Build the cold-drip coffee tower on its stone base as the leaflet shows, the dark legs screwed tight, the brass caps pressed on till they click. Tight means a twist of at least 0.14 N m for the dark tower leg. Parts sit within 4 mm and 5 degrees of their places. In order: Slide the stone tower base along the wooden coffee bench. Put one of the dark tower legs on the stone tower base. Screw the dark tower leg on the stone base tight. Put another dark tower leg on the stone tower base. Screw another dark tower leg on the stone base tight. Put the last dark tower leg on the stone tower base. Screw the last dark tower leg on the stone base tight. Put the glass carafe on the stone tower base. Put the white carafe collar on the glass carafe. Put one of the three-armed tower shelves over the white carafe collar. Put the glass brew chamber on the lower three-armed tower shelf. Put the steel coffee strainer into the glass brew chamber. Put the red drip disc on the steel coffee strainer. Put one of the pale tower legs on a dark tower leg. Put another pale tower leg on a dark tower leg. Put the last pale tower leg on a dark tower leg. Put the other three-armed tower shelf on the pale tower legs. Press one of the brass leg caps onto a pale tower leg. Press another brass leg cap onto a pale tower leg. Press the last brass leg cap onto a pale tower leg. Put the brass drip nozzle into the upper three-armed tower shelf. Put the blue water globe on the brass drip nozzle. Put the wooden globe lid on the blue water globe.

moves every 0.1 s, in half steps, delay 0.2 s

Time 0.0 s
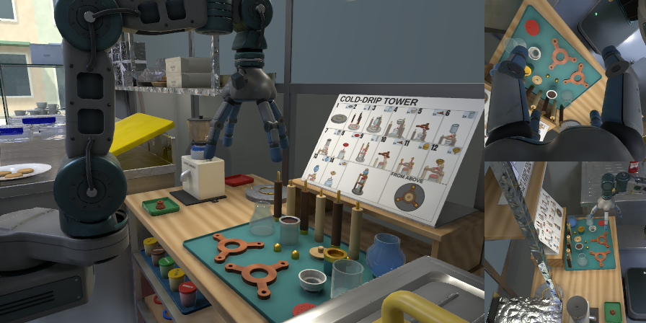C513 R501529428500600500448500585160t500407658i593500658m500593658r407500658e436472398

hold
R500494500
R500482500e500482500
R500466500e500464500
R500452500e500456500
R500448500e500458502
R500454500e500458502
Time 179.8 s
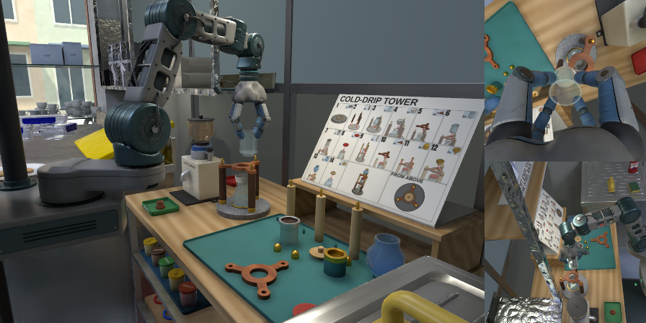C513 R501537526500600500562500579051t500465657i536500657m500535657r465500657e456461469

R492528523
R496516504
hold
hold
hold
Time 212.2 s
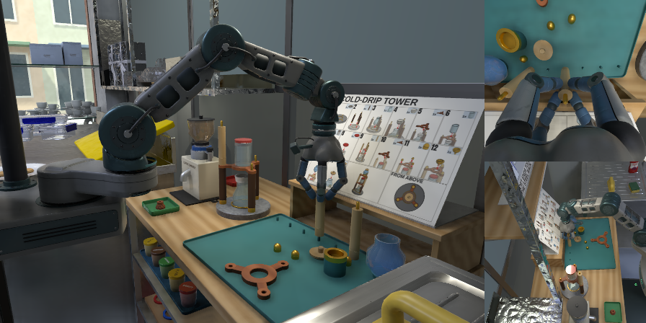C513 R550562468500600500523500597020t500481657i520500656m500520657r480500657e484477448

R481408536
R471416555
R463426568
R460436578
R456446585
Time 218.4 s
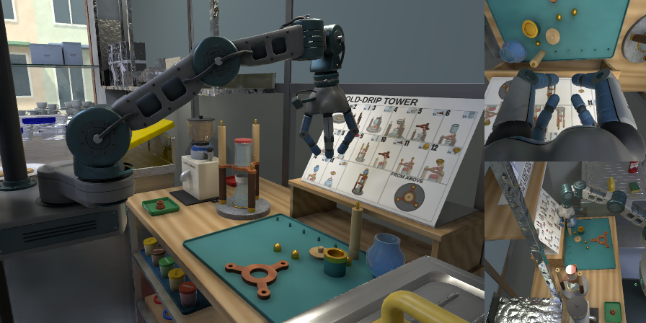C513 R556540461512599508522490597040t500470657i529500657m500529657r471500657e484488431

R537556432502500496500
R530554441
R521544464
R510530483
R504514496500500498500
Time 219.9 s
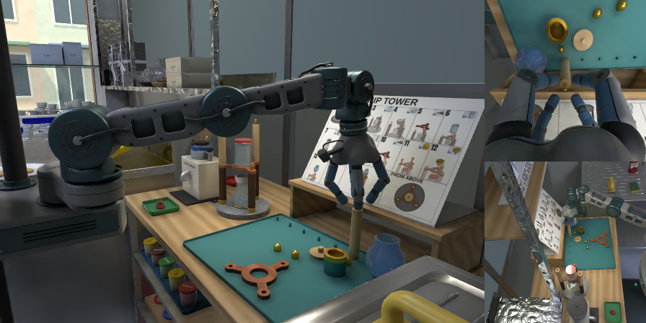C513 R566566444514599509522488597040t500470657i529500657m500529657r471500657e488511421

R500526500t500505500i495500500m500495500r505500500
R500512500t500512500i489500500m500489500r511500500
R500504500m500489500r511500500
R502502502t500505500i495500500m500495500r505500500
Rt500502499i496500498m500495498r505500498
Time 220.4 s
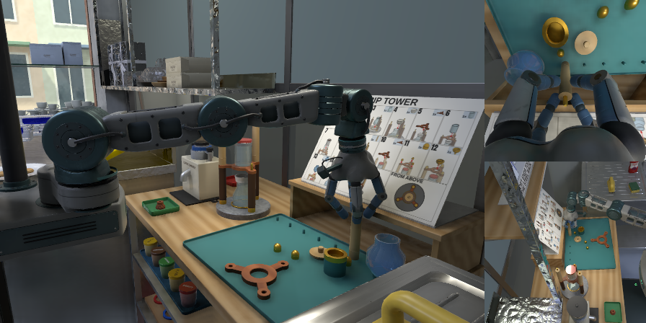C513 R566572444515599509522488597022t500480658i521500657m500521658r479500657e487514422

R504500504t500505497i492500496m500491495r508500496
R504500502
Ri493500497
Rt500504498
R500500502
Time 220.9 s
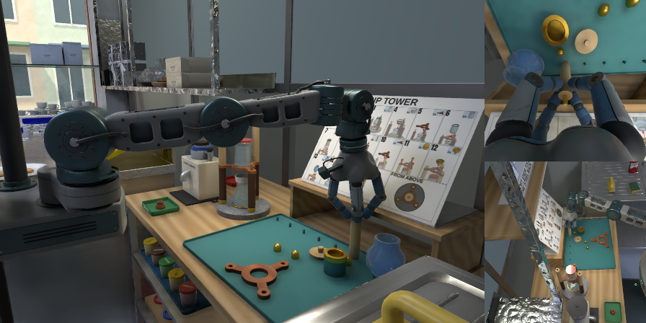C513 R567572444515599509522488597021t500481657i520500657m500520657r480500657e488514422

hold
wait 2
R500488500
R500472502
R495448507
R487430513
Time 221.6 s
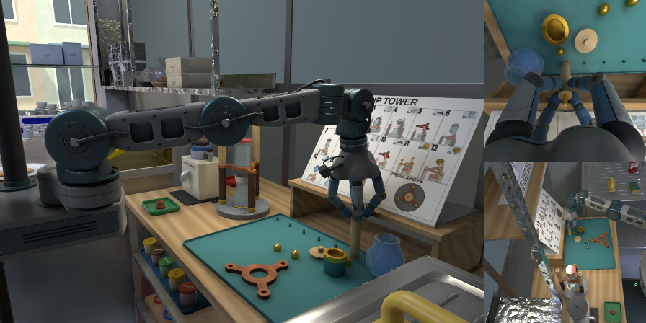C513 R567570444515599509522488597021t500481657i520500657m500520657r480500657e488513423

R473422529
R458424546
R447432557
R444438564
R440446566
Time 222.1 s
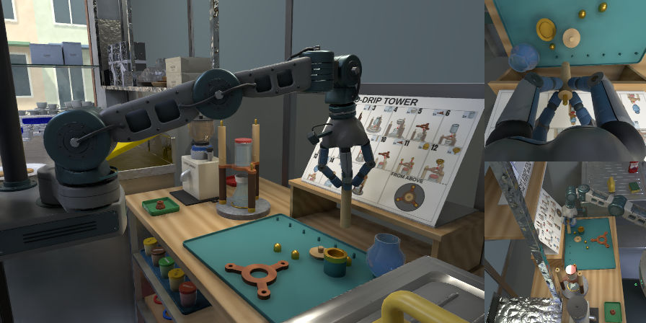C513 R557549455515598509522488597021t500481657i520500657m500520657r480500657e482499426

R439450570
R437454571
R437456573
R437458573
R437460573
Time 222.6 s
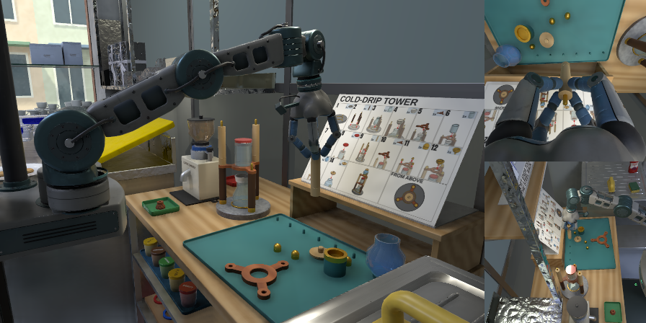C513 R542537472515598509522488597021t500481657i520500657m500520657r480500657e472491433

R435464575
R435466575
R433468575
R433470575
R433474577
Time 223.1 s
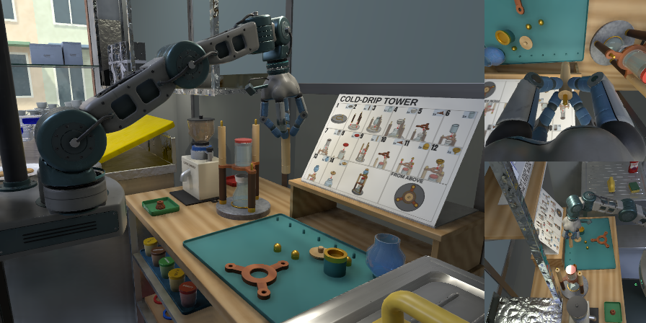C513 R523526493515598509522488597021t500481657i520500657m500520657r480500657e464487442

R433480577
R439488572
R446494562
R464504542
R478512524
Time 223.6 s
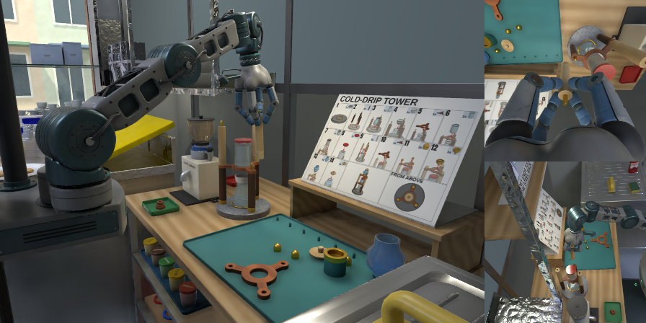C513 R506523512515598509522488597021t500481657i520500657m500520657r480500657e459487453

hold
R498504502
hold
hold
R498510498
R498520496
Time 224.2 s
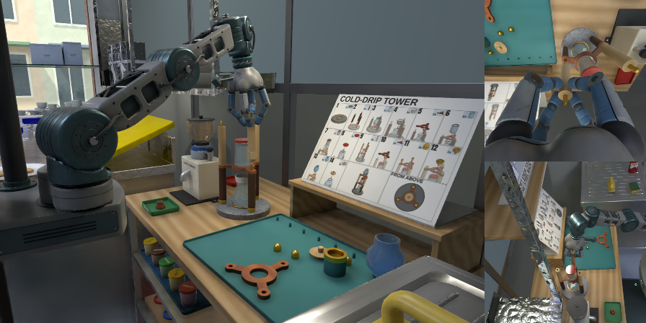C513 R505524514515599509522488597021t500481657i520500657m500520657r480500657e458489454

R498530496
R500536498
R500534500
R500526500
R500514500
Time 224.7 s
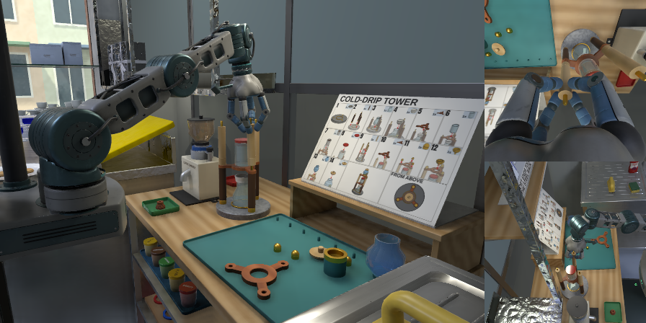C513 R504531513515599509522488597021t500481657i520500657m500520657r480500657e457494454

hold
R500504500
hold
Rt500503499i495499498m500495498r505499498
R500502500t500501499i498500499m500498499r502500499
R500500500t500499500i501500500m500501500r499500500
Rt500497500i503500500m500503500r497500500
R502498500t500495500i505500500m500505500r495500500
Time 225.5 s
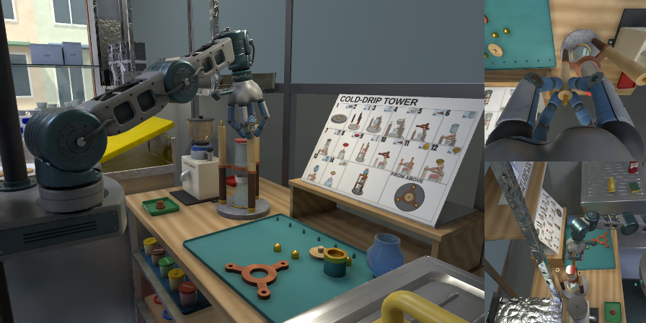C513 R504533513515599509522488597023t500480657i521500657m500522657r479500657e457495454

R500488500t500492500i508500500m500507500r493500500
R500474500t500494501i506500501m500505501
R500454500
R500440498t500493501i507500501m500507501r493500501
R501444488t500482500i518500500m500518500r482500500e496466496
R501458474t500471500i529500500m500529500r471500500e490474485
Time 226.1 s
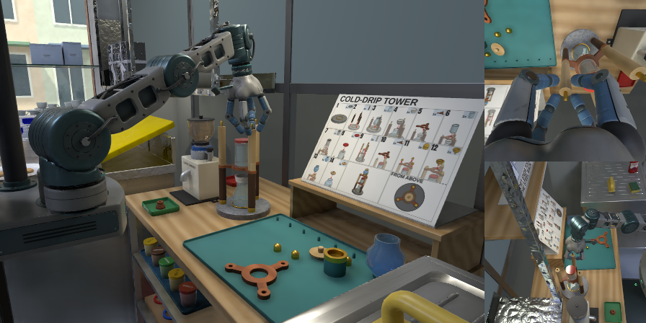C513 R504525513515599509522488597039t500471658i529500657m500529658r471500657e457488454

R503474453t500465500i536500500m500536500r464500500
R504486439t500467500i535500500m500534500r465500500
R503492445m500524499
R502494464t500490499i513500499m500513499r487500499
R502498484
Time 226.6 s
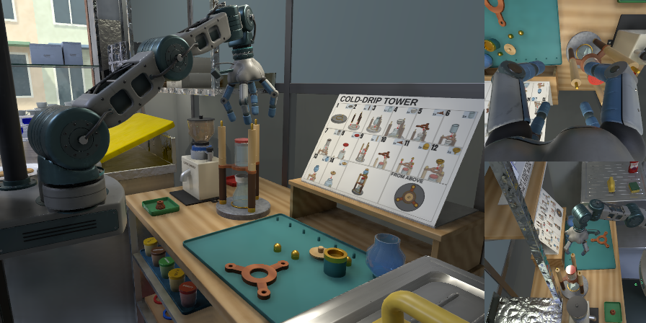C513 R505518502515598509522488597120t500429658i568500658m500568659r432500658e453481445

hold
hold
hold
hold
R506506497500502500500
R513514493502504502500
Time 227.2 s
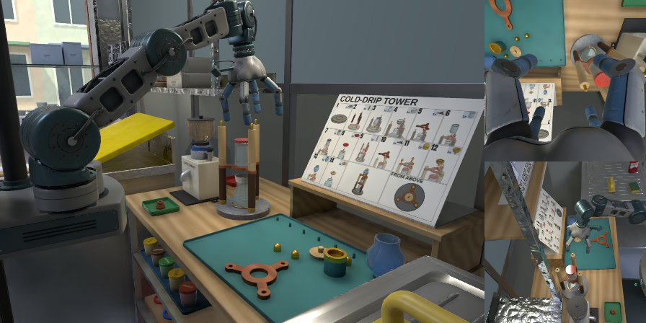C513 R506518499515599509522488597133t500424657i577500657m500576658r423500657e452480444

R525526485503508506500
R534534477503510506500
R541544470503512508500
R546554459503516508500
R549564449503520508500
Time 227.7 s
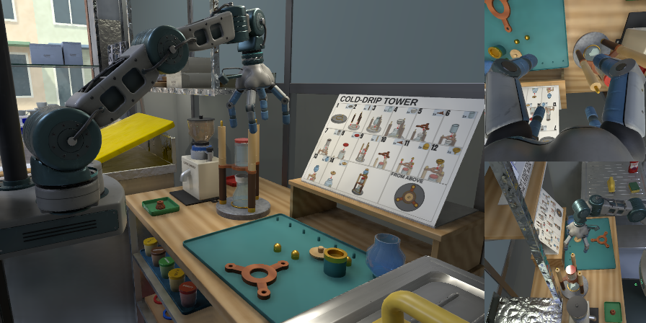C513 R513525495511599510530487595133t500424657i577500657m500576658r423500657e455478441

R550572437503524508500e523490472
R547578427503526508500
R540582416501526508500
R529586405501528506500e515470470
R516586398498528504500e509450473
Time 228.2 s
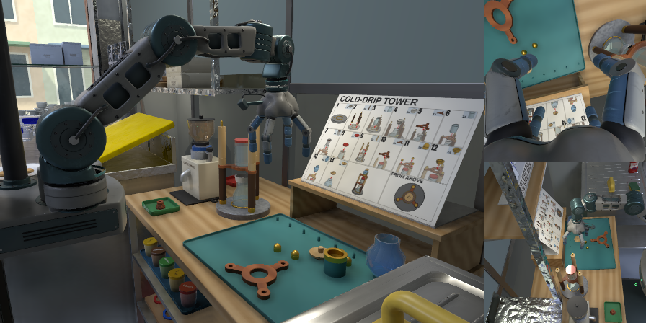C513 R525545477505599510550489586133t500424657i577500657m500576658r423500657e461477433

R502586397496528504500e505466473
R490580395496526504500e505476473
R478576398494526503500e502480478
R469568407492524503500e500482482
R459558416492520503500e498484484
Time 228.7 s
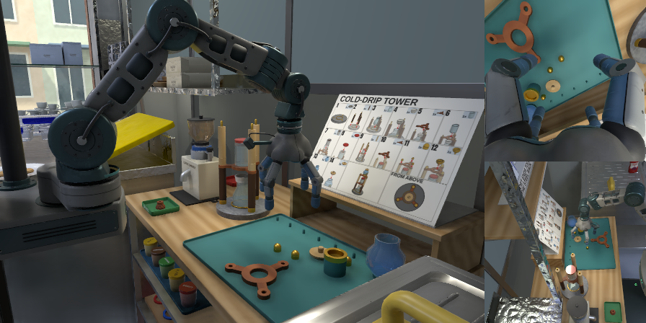C513 R525568449502600507571493570133t500424657i577500657m500576658r423500657e463469425

R456550426494516503500e499486486
R458542438494514503500e497490488
R463532449494512503500e497492492
R468522463494508503500e498494496
R478514478496506502500e498496498
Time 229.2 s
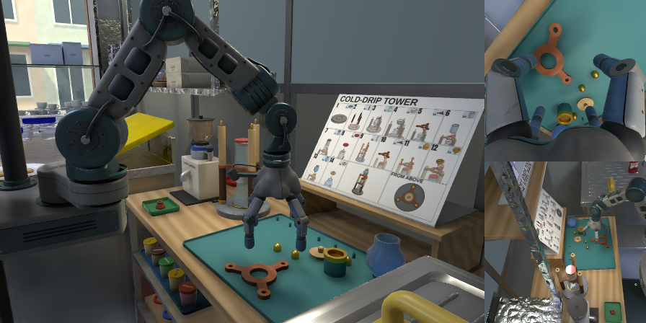C513 R515581430501600502581498559133t500424657i577500657m500576658r423500657e463465422

R489506489e500498498
hold
R500500500
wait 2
R500508500
R500518500
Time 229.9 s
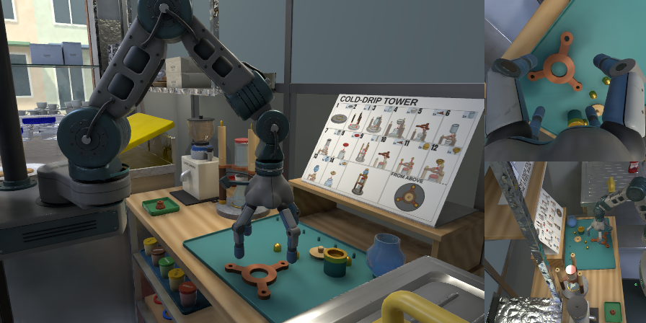C513 R512583427500600500582500557133t500424657i577500657m500576658r423500657e463465421

R500534500
R500544502
R500538502
R500524500
R500512498
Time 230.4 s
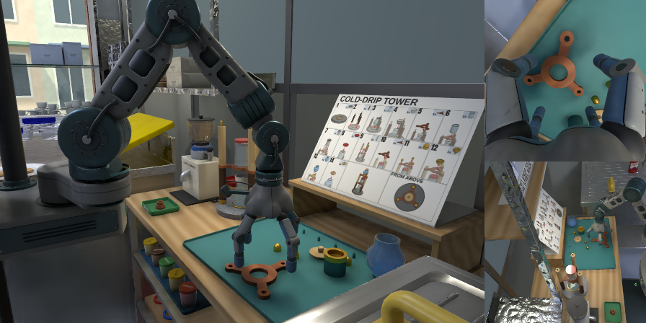C513 R512591427499600500582500557133t500424657i577500657m500576658r423500657e468469422

hold
hold
hold
R500512500
R500524500
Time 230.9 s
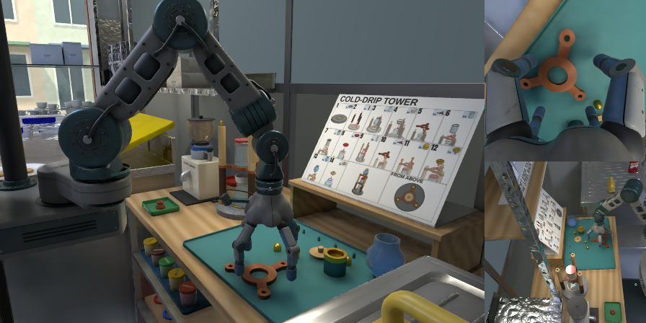C513 R512593427500600500582500557133t500424657i577500657m500576658r423500657e469470422

R500530500
R500528500
R498518500
hold
hold
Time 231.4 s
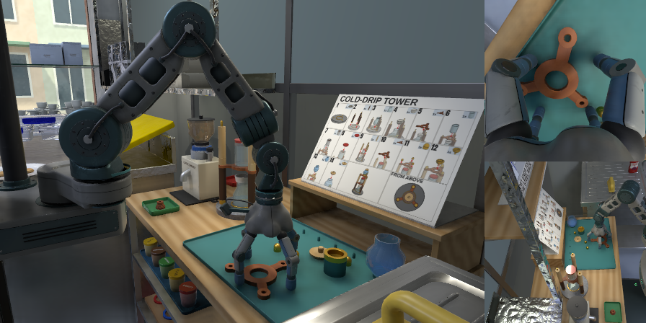C513 R512599427500600500582500557134t500424657i577500657m500576658r423500657e473473423

Rt500506500i494500500m500494500r507500500
Rt500502500i498500500m500498500r503500500
Rt500506501i492500501m500492501r509500501
Rt500507501i490500501m500490501r511500501
hold
R500504500t500506500m500491500
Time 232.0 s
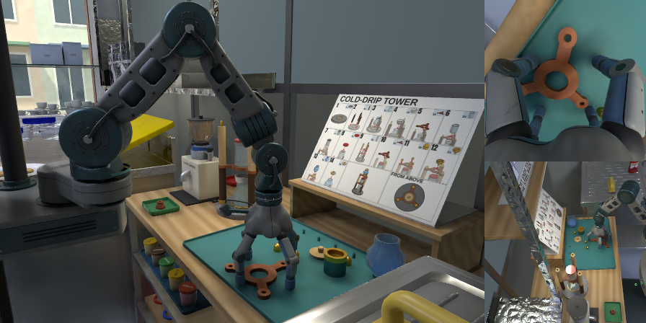C513 R512599427500600500582500557126t500428658i571500658m500572658r429500657e473473423

Rt500506500i493500500m500492500r507500500
Rt500506500m500491500
Rt500506500i493500500r507500500
R500502500
R498492500
R498476502
R499446510
R498422520500498500500
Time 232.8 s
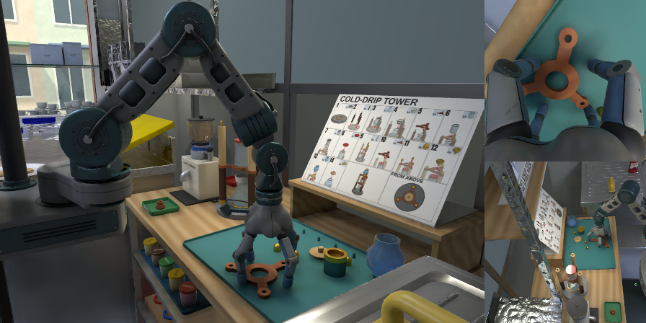C513 R512597427500600500582500557121t500430657i563500658m500570658r438500657e472472422

R498410536
R497408553500496500500
R496408563498494500500
R495412569498494502500
R495416573500494502500
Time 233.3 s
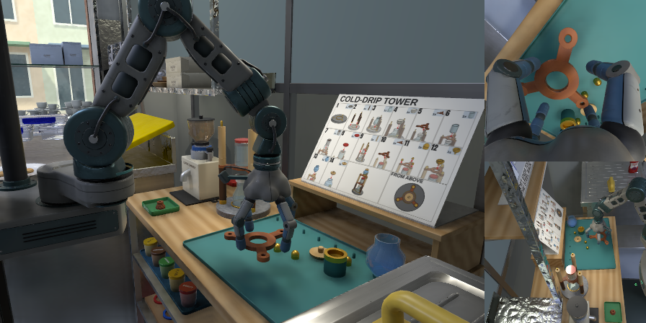C513 R511574438501600500580499560121t500430657i562500658m500570658r438500658e457461426

R496418577500494502500
R494420579500494502500
R494424581500494500500
R494426583500492500500
R494428585500492502500
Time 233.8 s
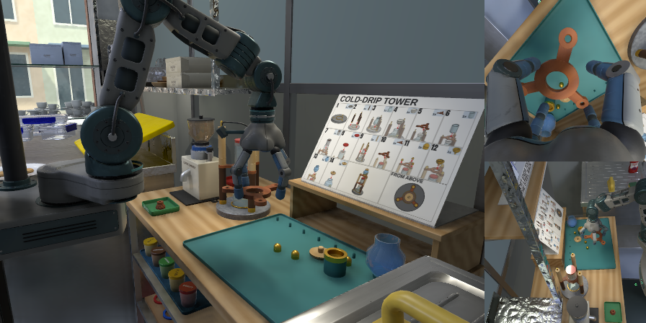C513 R509552458501600500577500564121t500430657i562500658m500570658r438500658e449456432

R495430587500494502500
R495432587500494502500e507502529
R493434587500492500500e511504533
R493436589500492500500
R493440593500492500500
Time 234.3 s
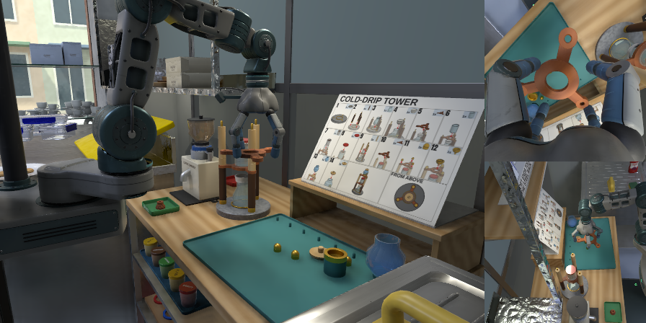C513 R507533480500600500573500568121t500430657i562500658m500570658r438500658e448456440

R493442595500492502500
R493444595502492502500
R496448597500492500500
R494452599500492500500
R492458603500492500500
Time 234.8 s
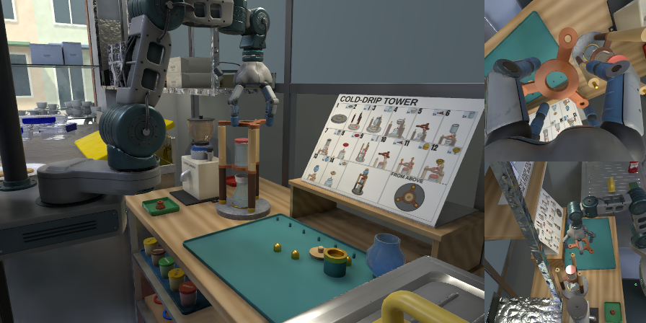C513 R505519503500600500568500573121t500430657i562500658m500570658r438500658e453458456

R492470603500492500500
R494488601500492500500
R496514583500494498500
R498536559502494498500
R499540530
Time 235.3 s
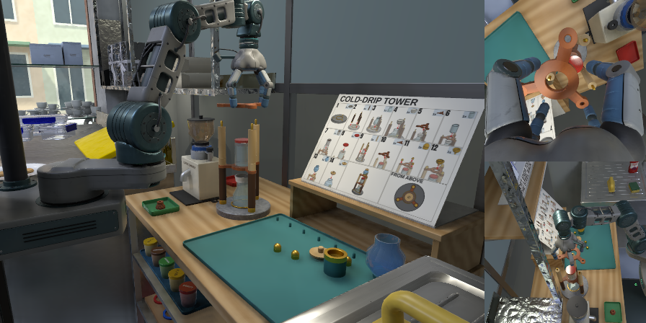C513 R503511530499600499563501578121t500430657i562500658m500570658r438500658e459463477

R501534510
R500518502
R500506498500500500500
hold
R500500500
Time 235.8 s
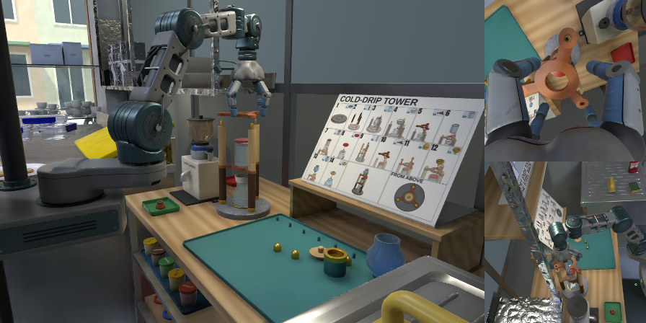C513 R502519535500600500561500579121t500430657i562500658m500570658r438500658e459464479

hold
R500504500
R500512498
R500518498
R500518500
R500516500
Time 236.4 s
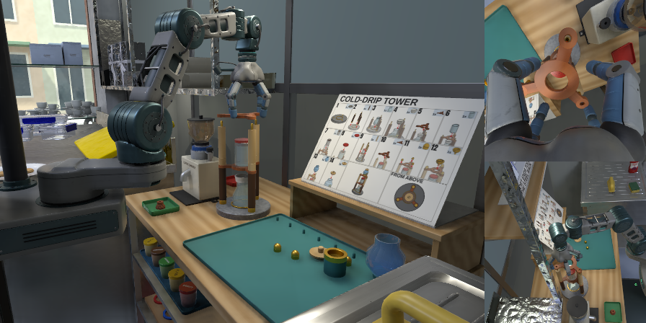C513 R502521535500600500561500579121t500430657i562500658m500570658r438500658e459464478

R500514500
R500508498
hold
hold
R500506500
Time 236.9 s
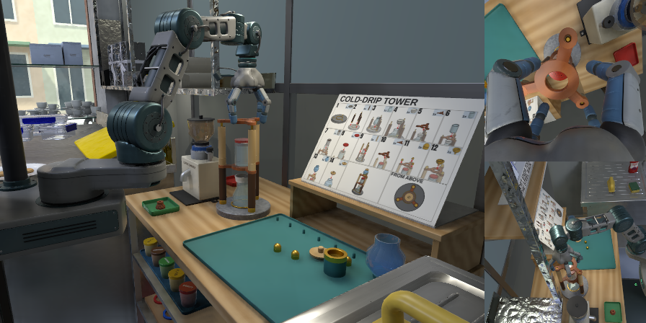C513 R502524535500600500561500579121t500430657i562500658m500570658r438500658e459464478

R500514500
R500518500
R500516500
hold
R500502500
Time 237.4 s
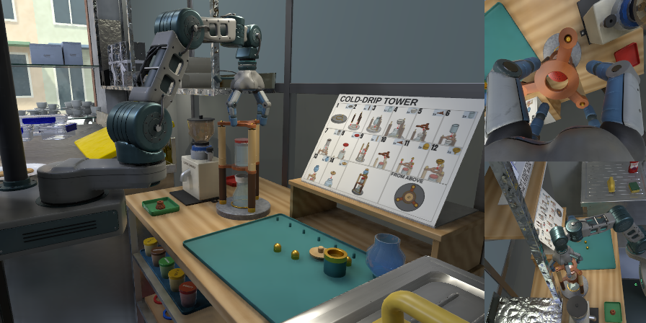C513 R502527535500600500561500579121t500430657i562500658m500570658r438500658e459464478

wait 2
Rt500503500m500495500
R500498500t500500501m500500501
Rt500498500i502500500m500502500r498500500
R500498500t500496500i505500500m500504500r495500500
R500488498t500492500i513500500m500508500r486500500
R499472494500502500500t500494500i512500500
R496456476500504500500t500498500m500502500e498494478
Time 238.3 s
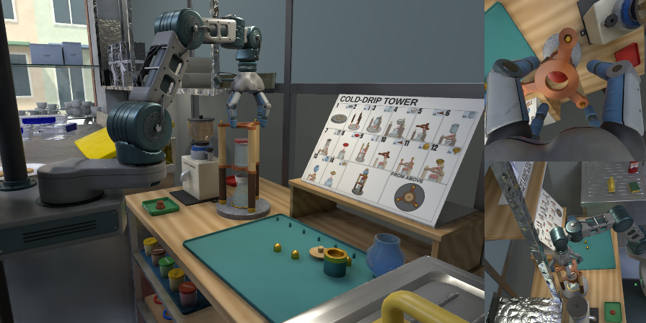C513 R502526535500600500561500579129t500426658i567500658m500574658r434500658e459464478

R489446455500508500500e484482463
R488458423500514500500e470470441
R486482403500516500500t500505500i496500500m500495500r506500500e460466426
R491504392500518500500t500512500i490500500m500489500r512500500e462472419
R497520392498520502500t500512500m500489500
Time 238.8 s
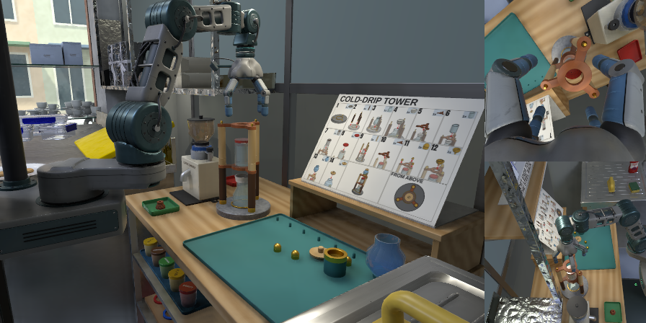C513 R500517520501600500568499573132t500425658i575500658m500576658r425500658e453458465

R504534395498518502500t500512500i490500500m500489500r511500500
R510544401500518500500t500512500i490500500m500489500r512500500
R517550404500518500500t500512500i489500500m500489500r512500500
R521556407498518502500t500512500i489500500m500489500r512500500
R526562413498516500500t500512500i489500500m500488500r512500500
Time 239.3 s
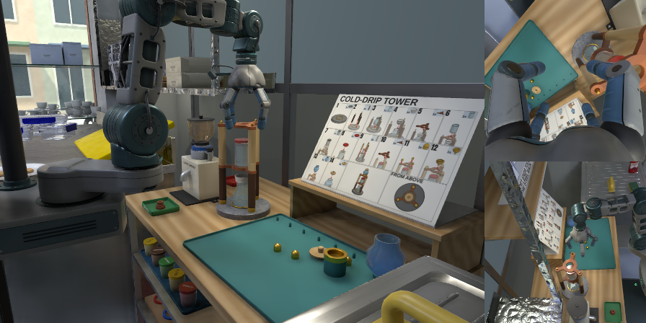C513 R502526492500600501580499560097t500444658i560500658m500560658r443500658e446455447

R528566417500516500500t500512500i488500500m500488500r512500500
R530570421500516500500t500512500i487500500m500488500r512500500
R535574426500514500500t500513500i487500500m500487500r513500500
R536578434500512498500t500513500i486500500m500487500r513500500
R534584438500512498500t500506500i486500500m500487500r513500500
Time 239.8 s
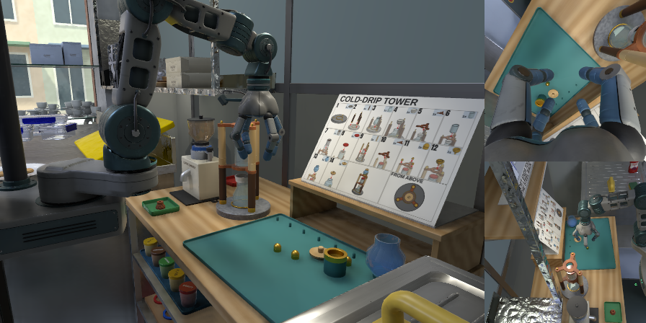C513 R510545471499600500588500548062t500462658i543500658m500543658r460500658e450456440

R533588445500512498500t500506500i493500500m500488500r506500500
R533594452500510500500i493500500m500494500r505500500
R528598463500508500500t500502499i496500499m500498499r503500499
R521602472500506498500t500505498i490500497m500494497r509500497e560536498
R512598483t500501500i498500500m500498500r501500500
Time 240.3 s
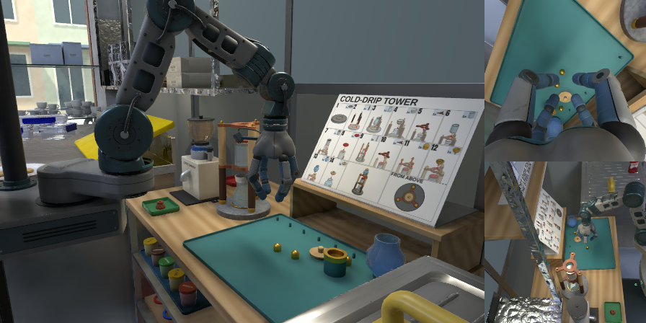C513 R519569457499600500592501539038t500472658i529500658m500529658r471500658e464461439

R505588493
R502566500t500498501i503500501m500501501
R500540502
R500518500
hold
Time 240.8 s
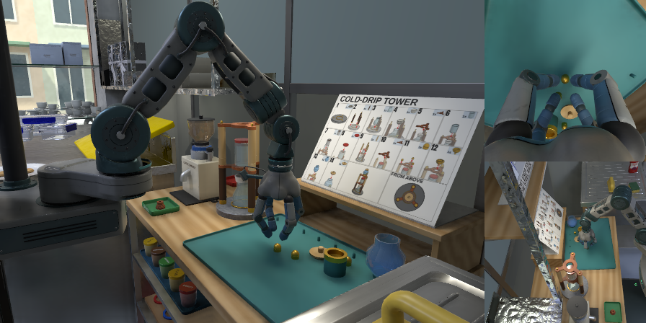C513 R521589454500600500593500538036t500473658i527500658m500527657r473500658e476470441

hold
hold
R500506500
R500514500
R500526500
R500534500
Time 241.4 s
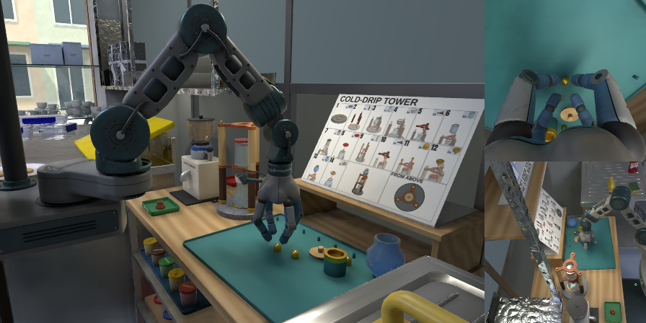C513 R521591454500600500593500538036t500472658i528500658m500527657r473500658e477471441

R500532500
R500522500t500506500i494500500m500494500r506500500
R500510500t500512500i487500500m500488500r512500500
R500504500t500512500m500488500r513500500
Rt500506500i494500500m500494500r506500500
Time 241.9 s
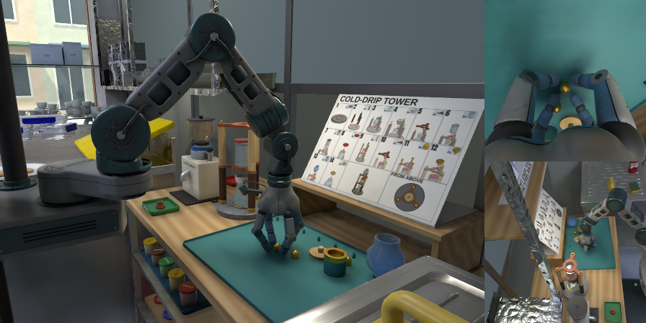C513 R521598454500600500593500538027t500477658i523500658m500523658r477500658e480474442

Rt500502498i495500497m500496497r505500497
Rt500505496i491500494m500492494r509500494
hold
R500498500m500492496
R500488500
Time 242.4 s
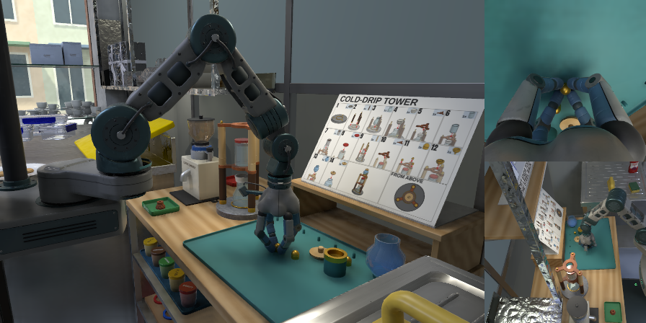C513 R521598454500600500593500538015t500483656i517500657m500518656r483500657e481474442

R498472502
R493448507
R485428514
R474414523500498500500
R463410534498496500500
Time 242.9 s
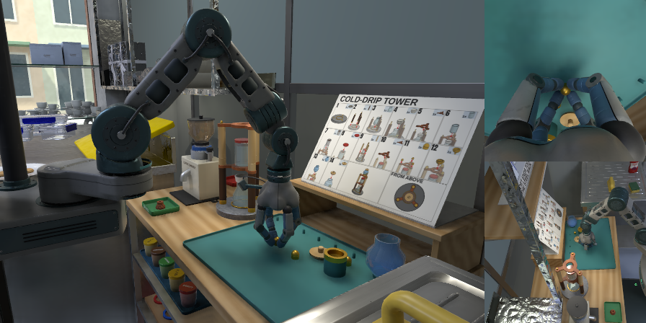C513 R520590455500600500593500538015t500483656i517500657m500517656r483500657e474468441

R456412543498494502500
R453416549500494502500
R451420553500494502500
R449422557500494502500
R450426563500494502500e449486495
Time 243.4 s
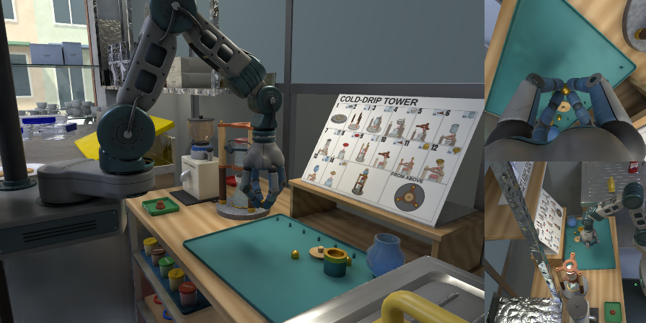C513 R509567465501600500591499542015t500483656i517500657m500517656r483500657e455457441

R452428565500494502500
R454430567500494502500
R457432575500492502500
R460434578498492502500
R462436578498492500500
